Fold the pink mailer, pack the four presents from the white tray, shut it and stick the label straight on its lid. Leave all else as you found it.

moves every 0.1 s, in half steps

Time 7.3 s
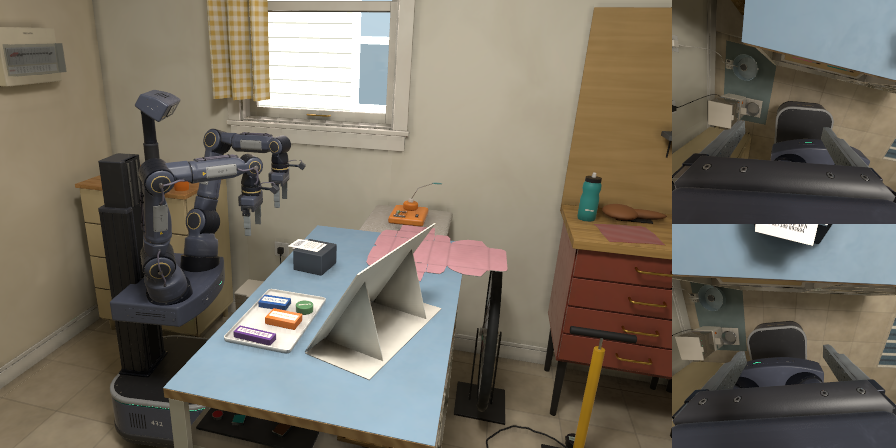C520 R426663696500600500485500401110e359604656 L444659763500600500485500401110e376605800

R498498501 L498498501
R498496501 L498496501
R498490501e500492500 L497490499e500492500
R497482499e500480500 L497482499e500480500
R497472499e500470500 L497472499e500470500
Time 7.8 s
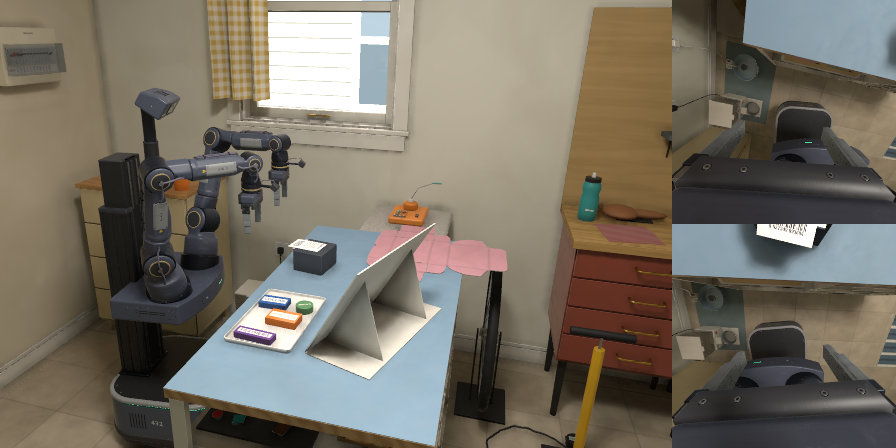C520 R426660696500600500485500401110e359603656 L444656763500600500485500401110e376603800

R497464499e500464500 L498464501e500464500
R500456500e500460500 L498456501e502460499
R500448500e500458500 L498448501e502458499
R498446501e500458500 L497446499e502458499
R497450499e500456500 L499450498e502456499
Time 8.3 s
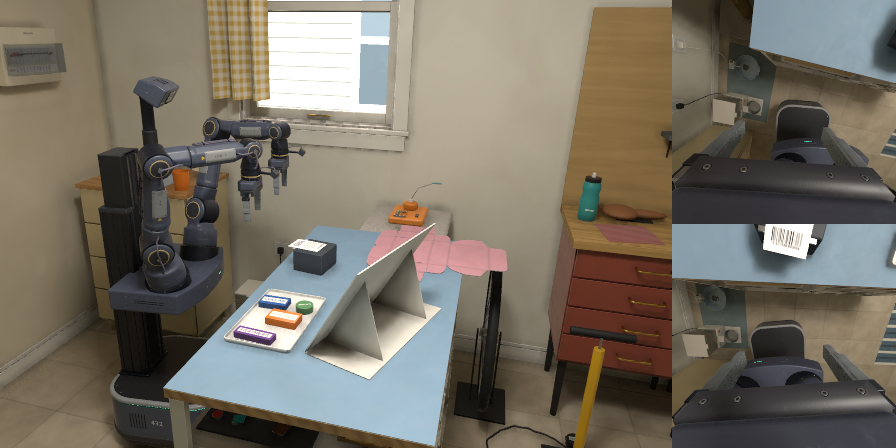C520 R426648696500600500485500401110e359592656 L444644763500600500485500401110e376593800

R497456499e500456500 L499456498e502456499
R497458499e500456500 L498458501e500456500
R498456501e500456500 L498454501e500456500
R498454501e500456500 L497454499e500456500
R498456501e500456500 L497456499e500456500
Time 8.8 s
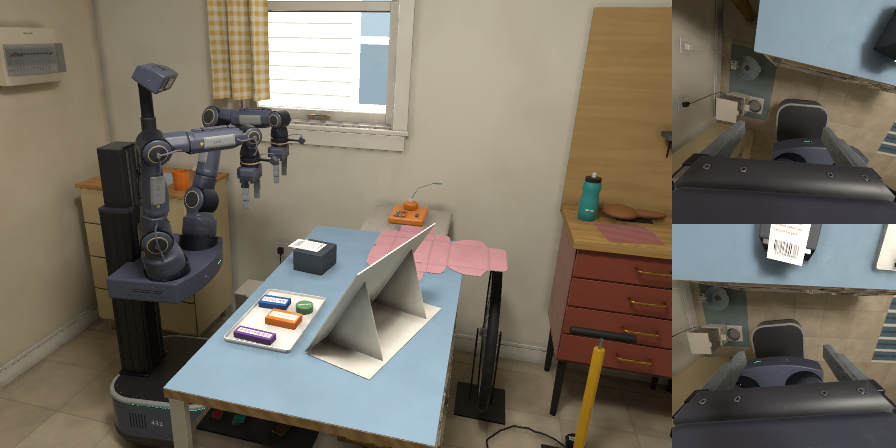C520 R426638696500600500485500401110e359581656 L444634763500600500485500401110e376582800

R497456499e500458500 L497456499e500456500
R497456499e500458500 L498456501e500456500
R497454499e500456500 L498454501e502456499
R498456501e500456500 L498456501e500456500
R498456501e500456500 L497454499e500456500
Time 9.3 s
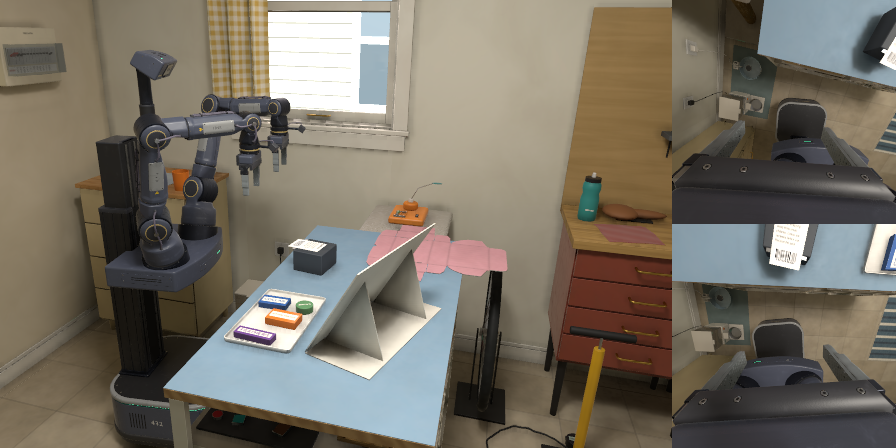C520 R426625696500600500485500401110e359570656 L444622763500600500485500401110e376571800

R497456499e502456499 L497456499e500456500
R497456499e500458500 L497456499e500458500
R497458499e500458500 L498458501e500458500
R498456501e500456500 L498456501e502456499
R498454501e502456499 L498454501e502456499
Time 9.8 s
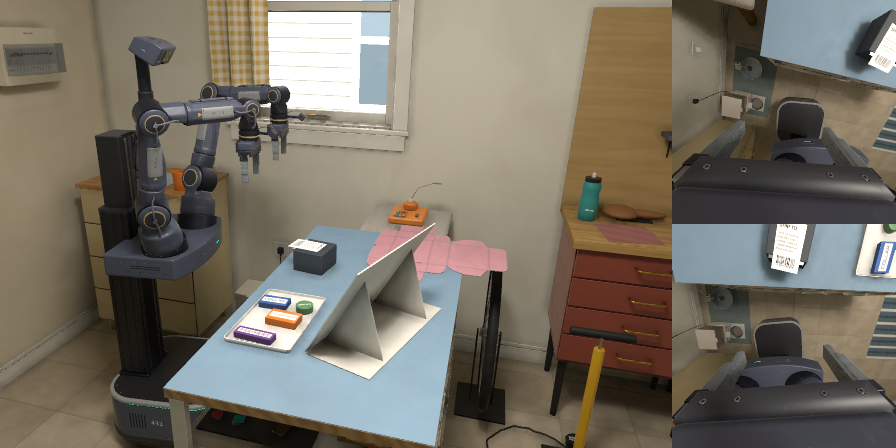C520 R426614696500600500485500401110e359559656 L444610763500600500485500401110e376559800

R498456501e500458500 L497456499e502458499
R497458499e500458500 L497458499e500458500
R497456499e500456500 L497456499e500456500
R497454499e500456500 L498454501e500456500
R498456501e500458500 L498456501e502458499
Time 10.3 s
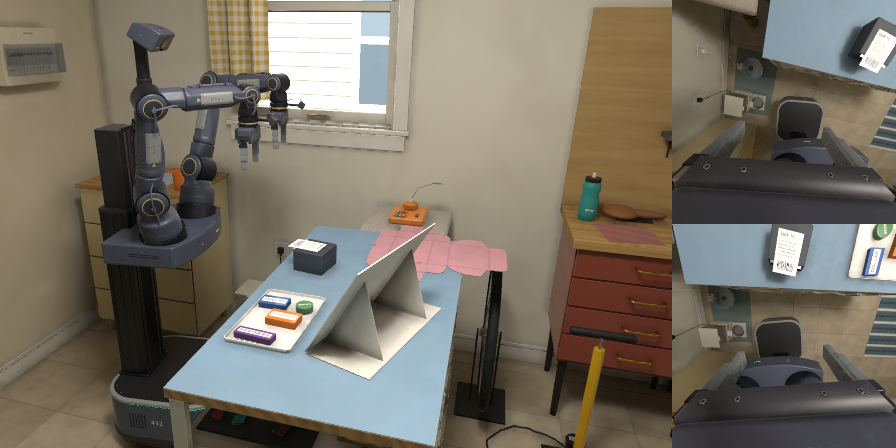C520 R426603696500600500485500401110e359548656 L444599763500600500485500401110e376548800

R498458501e500456500 L497458499e500456500
R497462499e500456500 L497460499e500456500
R497464499e500456500 L497462499e500456500
R497472499e502462499 L498472501e500462500
R498480501e502476499 L498482501e500476500
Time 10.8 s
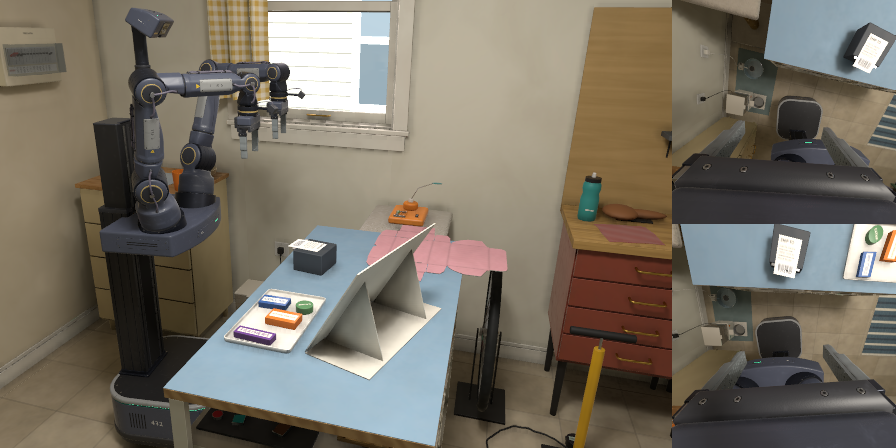C520 R426594696500600499485499401110e359537656 L444591763500600500485500401110e376537800

L497490499
hold
R497496499 L497496499
hold
hold
hold
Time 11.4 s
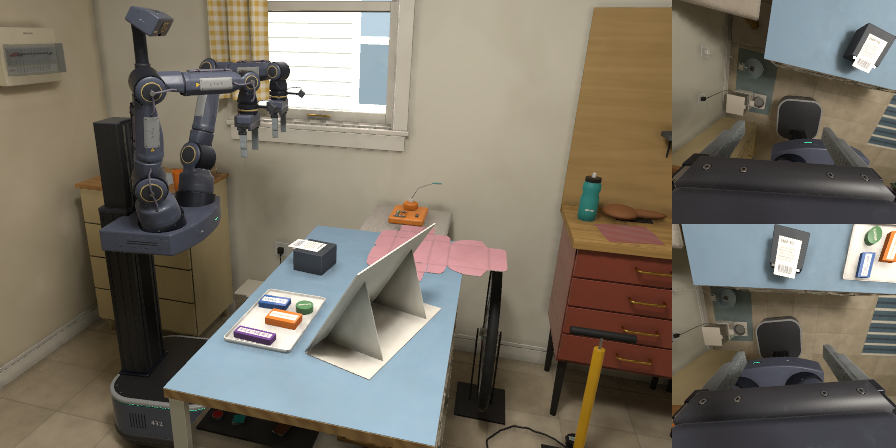C520 R426594696500600500485500401110e359535656 L444590763500600500485500401110e376536800

B499498501
B498494502
B497489503
B495484505
B493478507
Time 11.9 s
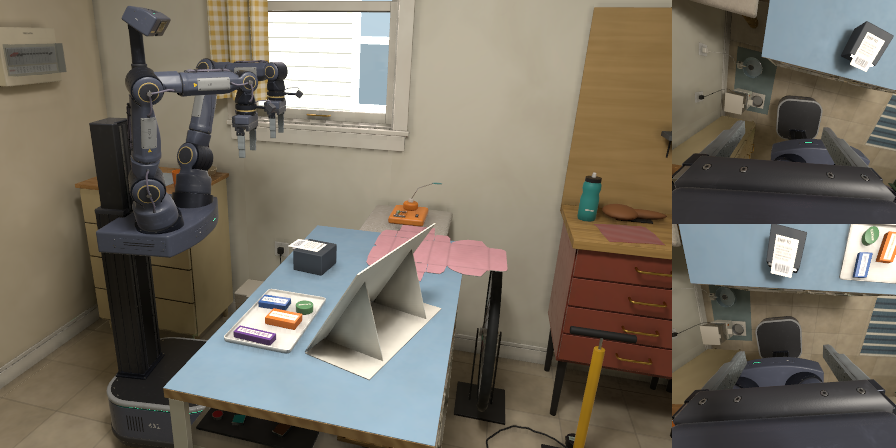C520 R425594693500600499486499401110e357535652 L442590760500600500485500401110e373536797

B491473509
B490468510
B489464511
B488459513
B486454514
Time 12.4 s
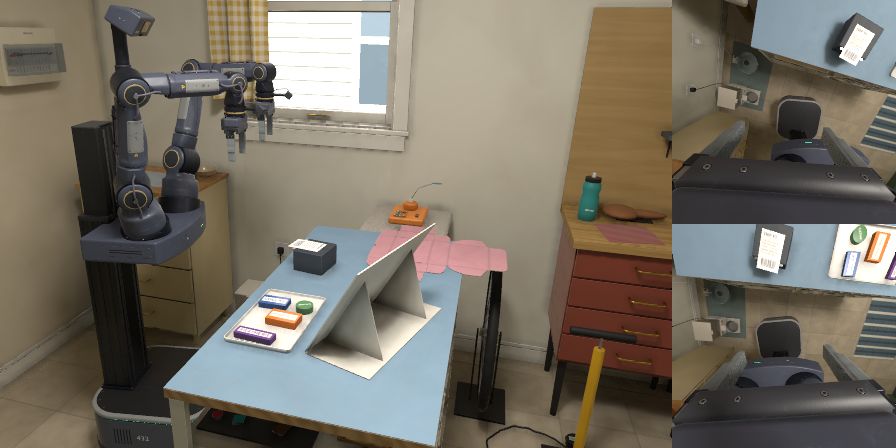C520 R417594678500600499490499400110e353535637 L432590746500600500490500401110e363536782

B485450516
B483445517
B482441518
B482440519
B481435521
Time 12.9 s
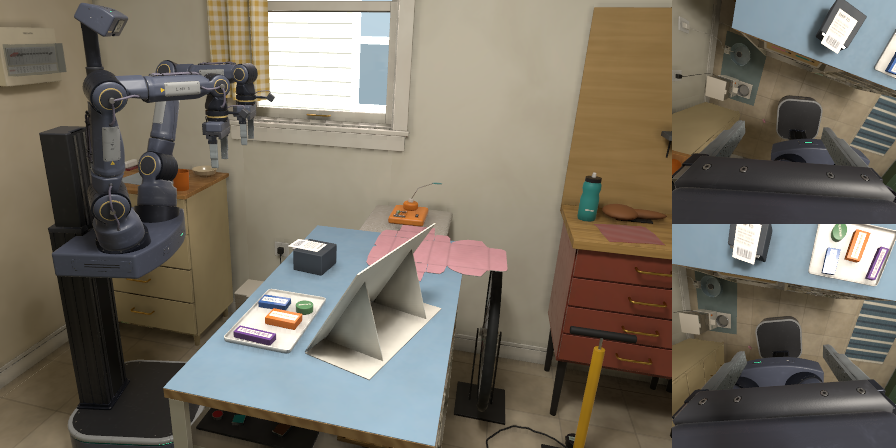C520 R408594656500600499496499400110e346535611 L418590725500600500496500400110e347536757

B480433521
B479430521
B478428522
B478426523
B478426523
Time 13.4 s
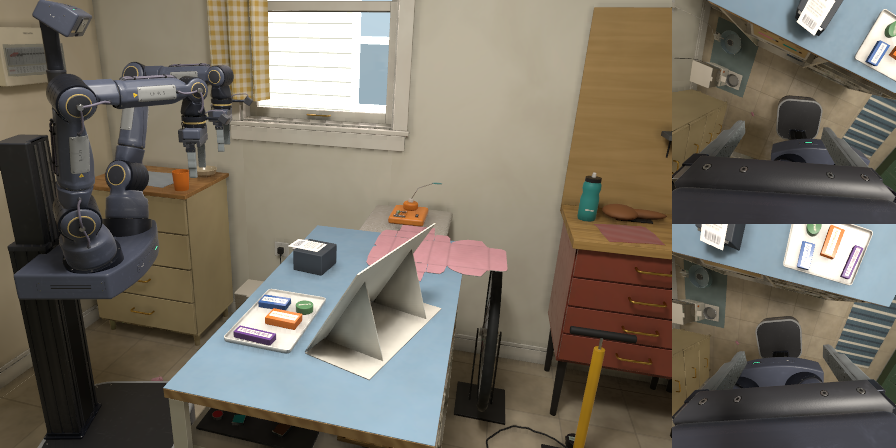C520 R397593627500600500504500400110e340535578 L402590696500600500504500400110e330536723

B478425524
B477424524
B477424524
B478425523
B479426523
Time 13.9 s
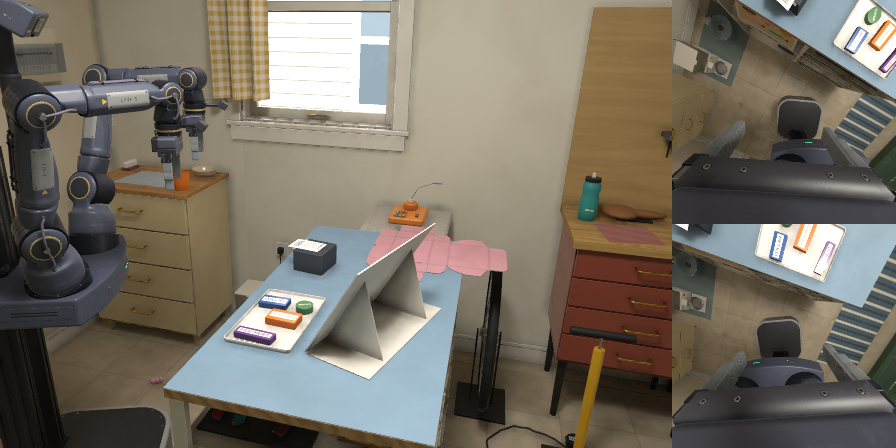C520 R389593595500600500513500401110e336535542 L388590664500600500512500401110e314536686

B478426523
B478427523
B479431522
B480431522
B480434521
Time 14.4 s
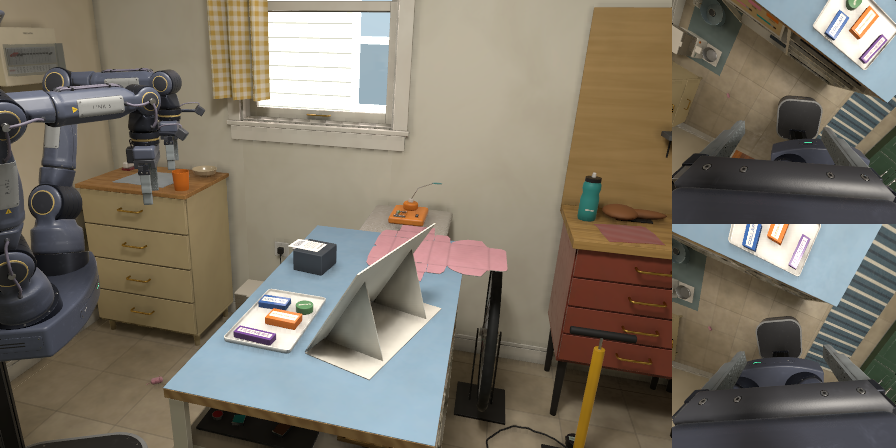C520 R384594565500600499521499402110e335535507 L378590634500600500520500402110e302536649

B481436520
B482441518
B483444517
B484446517
B485451516
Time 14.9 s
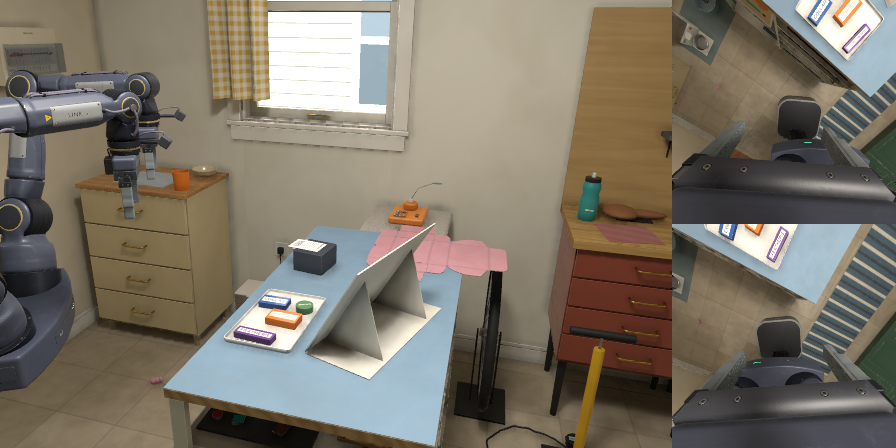C520 R382594540500600500527500404110e337535479 L371590609500600500527500404110e294536618

B486455514
B487460512
B489464511
B491469510
B492474509
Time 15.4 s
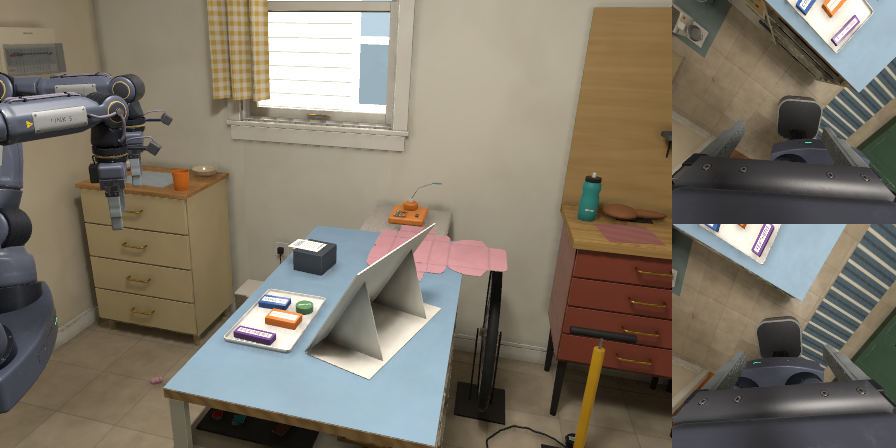C520 R381594525500600500531500405110e339535460 L368590593500600500530500405110e290536597

B494480506
B495484505
B497490503
B498495502
B499495502
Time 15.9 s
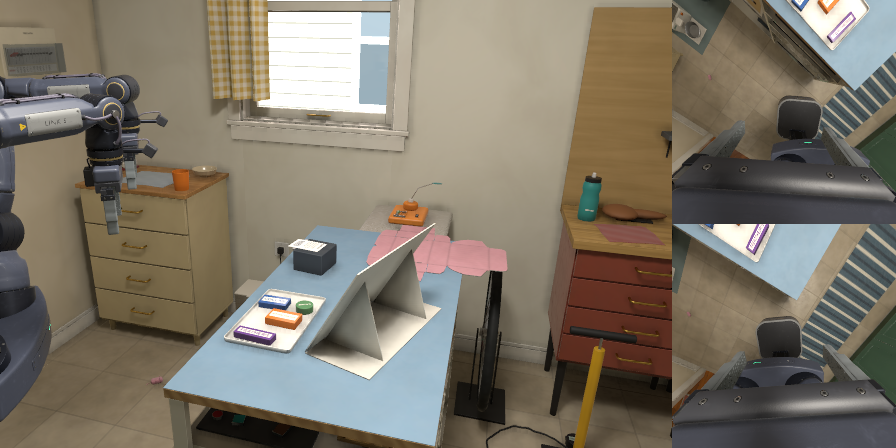C520 R381594519500600500532500405110e340535453 L367590587500600500532500405110e288536589

B500488507
B500477513
B500466520
B499456525
B499448529
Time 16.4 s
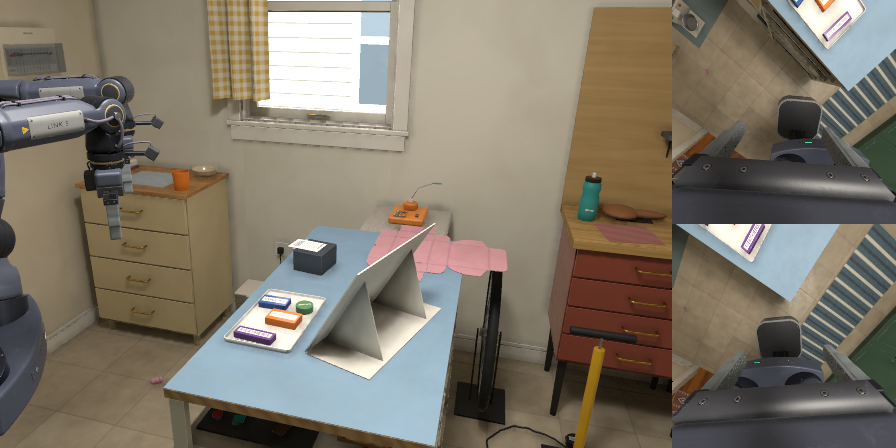C520 R385594510500600499538499407110e347535443 L366590577500600500538500407110e288536577

B500440534
B500436537
B500431540
B500428541
B501429540
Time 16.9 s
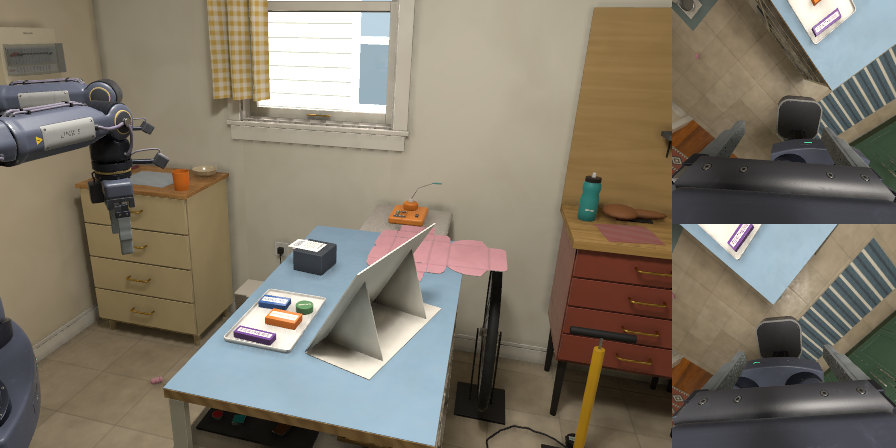C520 R396593491500600500550500413110e367535421 L368590555500600500550500413110e291536545

B500429540
B500432539
B500438536
B500445531
B499454526
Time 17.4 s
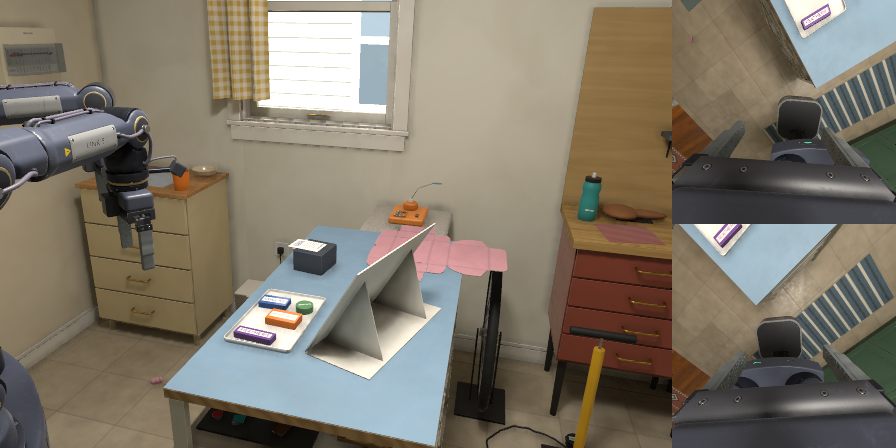C520 R409594475500600500561500421110e389535401 L373590535500600500560500420110e298536514

B499462522
B500473516
B500483509
hold
B500497502
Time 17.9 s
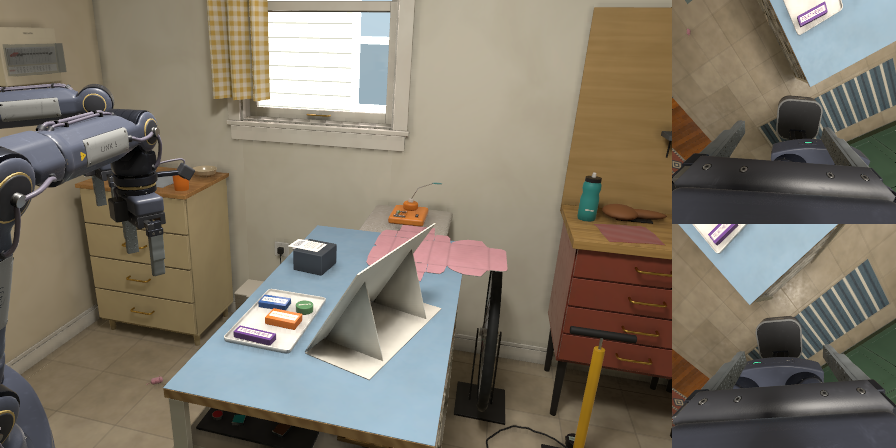C520 R413594470500600500564500423110e399535394 L375590528500600500564500423110e302536502

B500495503
B501490506
B501486508
B501482510
B501478512
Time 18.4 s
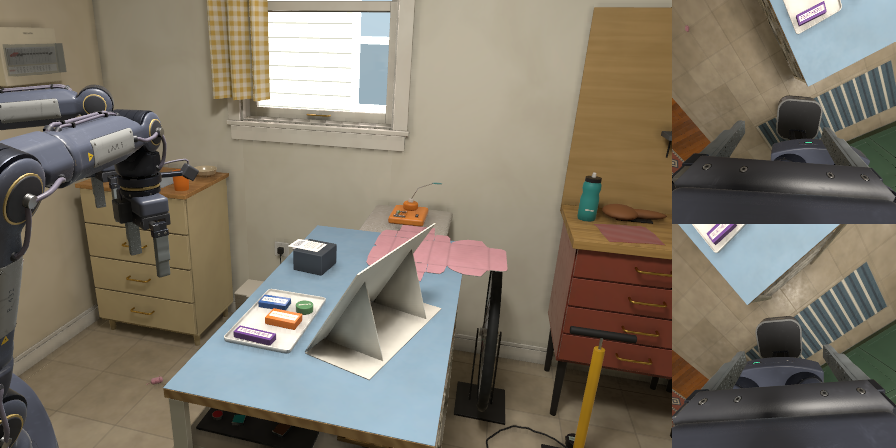C520 R416594468500600500566499425110e403535391 L377590525500600500566500425110e304536498

B502475515
B503471517
B503467519
B503463521
B503459524
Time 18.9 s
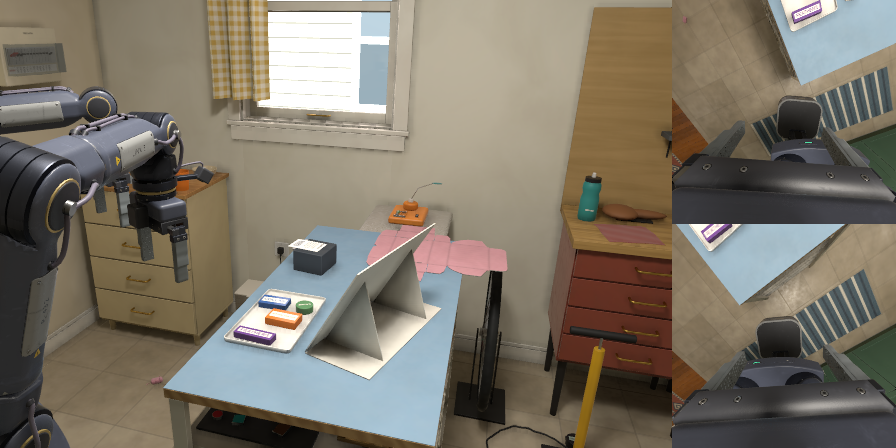C520 R424594463501600500570499429110e416535385 L381590518500600500570500429110e310536485

B503457525
B503454526
B504450529
B505447531
B505445532
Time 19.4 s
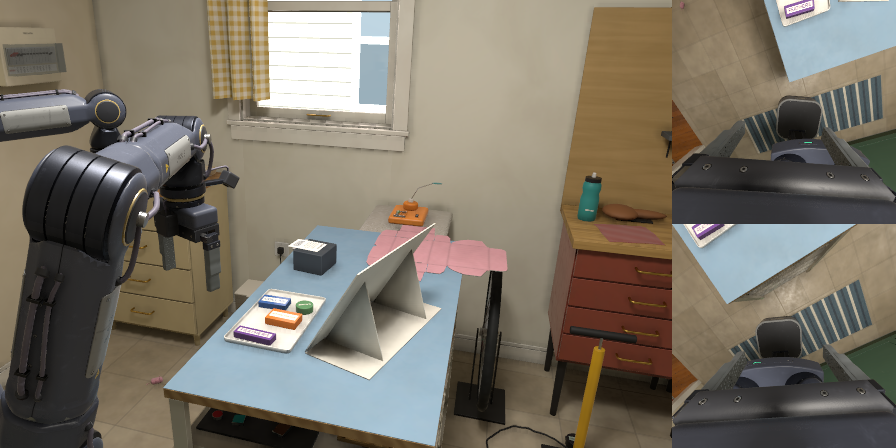C520 R439594454501600500578499437110e437535377 L391590504500600500577500437110e322536466

B505440534
B505438535
B506436536
B507433538
B507432540
